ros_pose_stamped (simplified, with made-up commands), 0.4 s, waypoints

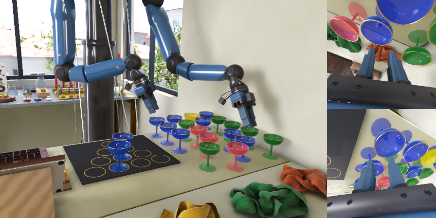R 338 76 792, 23 36 -90, -55 81 18, 28. L 693 292 792, 58 -15 -80, -2 98 -20, 28. Base. Camera 1281 -541 1070, -79 56 -24, 57 82 4
right_pose: {position: {x: 0.3382, y: 0.0764, z: 0.7915}, orientation: {x: -0.269, y: 0.938, z: 0.146, w: 0.165}}
right_gripper: {position: 0.0279}
left_pose: {position: {x: 0.6930, y: 0.2922, z: 0.7918}, orientation: {x: -0.040, y: 0.949, z: -0.092, w: 0.300}}
left_gripper: {position: 0.0284}
base: {forward: 0.0000, left: 0.0000, turn_left: 0.000}

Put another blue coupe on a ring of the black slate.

right_pose: {position: {x: 0.3381, y: 0.0759, z: 0.7917}, orientation: {x: -0.269, y: 0.938, z: 0.146, w: 0.165}}
left_pose: {position: {x: 0.6959, y: 0.2972, z: 0.7915}, orientation: {x: -0.046, y: 0.949, z: -0.085, w: 0.301}}
base: {forward: -0.0001, left: -0.0001, turn_left: 0.000}
